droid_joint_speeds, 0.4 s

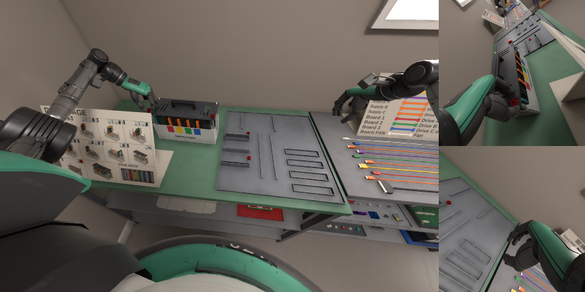R joints 51 38 -28 83 49 -79 3, 610 -275 236, 0 -1 -100, 96 27 -1, 28, tips 15 25 124, 24 68 125, 7 68 125, -10 40 66, -21 39 60. L joints 55 53 -27 48 89 -93 -82, 516 476 183, 1 1 -100, -41 91 0, 12, tips 16 -31 125, 24 -58 126, 6 -58 126, -9 -40 61, -21 -39 55. Torso joints 367. Base. Head 17 49. Camera 86 22 571, 61 19 -77, 28 -96 -1

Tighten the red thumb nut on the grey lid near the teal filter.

[0.00, 0.00, 0.00, -0.02, 0.00, 0.01, -0.01, 0.71, 0.000, 0.000, 0.000, 0.000, 0.000, 0.000, 0.000, 0.000, 0.000, 0.000, 0.000, 0.000, 0.000, 0.000, 0.000, -0.80, 0.44, 0.30, 1.02, 0.01, 0.88, 1.52, 0.73, -0.001, 0.015, 0.001, 0.000, -0.025, 0.000, 0.000, -0.019, 0.000, 0.000, 0.000, 0.007, -0.001, 0.000, 0.007, 0.000, 0.000, 0.000, 0.000, 0.00, 0.00]
